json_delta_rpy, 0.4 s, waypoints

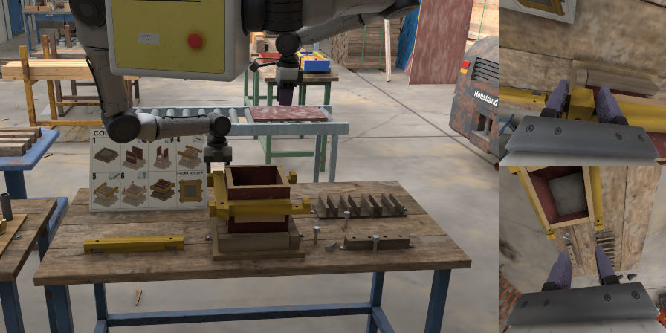R 353 -204 447, -1 5 -100, 95 30 0, 40. L 385 18 165, -5 -2 -100, 31 -95 0, 49. Camera -1210 -423 826, 91 19 -36, 21 -98 2

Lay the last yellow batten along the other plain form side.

{"right": {"position": {"x": 68.8, "y": -114.6, "z": -62.4}, "rotation": {"roll": -1.6, "pitch": -0.9, "yaw": -3.7}}, "left": {"position": {"x": 0.3, "y": -0.5, "z": 156.8}}}
